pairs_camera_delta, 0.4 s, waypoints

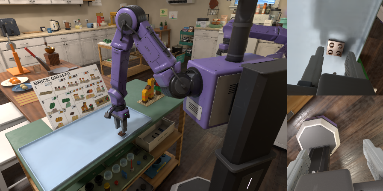R 507 -201 1077, 1 89 46, 94 -17 29, 94. L -119 172 910, 2 89 46, 77 28 -57, 39. Base. Camera 618, -2 -89 -46

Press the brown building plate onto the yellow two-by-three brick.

R: position x=+0 y=+0 z=+0 | L: position x=+0 y=+25 z=+13 rotation rx=+0.1 ry=+0.0 rz=+0.0 | base forward=+0 left=+0 turn_left=+0.0
